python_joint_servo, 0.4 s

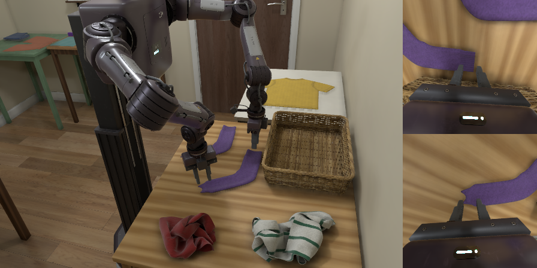R joints 76 41 -125 117 -48 -31 34, 304 -150 52, 6 5 -100, 84 54 8, 31. L joints 83 23 -125 88 -48 -4 -26, 447 102 52, 0 -8 -100, 2 100 -8, 31. Torso joints 816. Base. Camera 621 -984 820, -29 79 -54, 95 30 -8
right.servo_j([1.328, 0.724, -2.186, 2.036, -0.838, -0.536, 0.593])
right.gripper.move(0.031)
left.servo_j([1.449, 0.410, -2.175, 1.542, -0.844, -0.064, -0.457])
left.gripper.move(0.031)
torso.move(0.816)
base.move(0.000, 0.000, 0.000)

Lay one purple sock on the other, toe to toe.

right.servo_j([1.221, 0.708, -2.168, 1.935, -0.761, -0.559, 0.496])
left.servo_j([1.343, 0.393, -2.148, 1.453, -0.818, -0.102, -0.521])
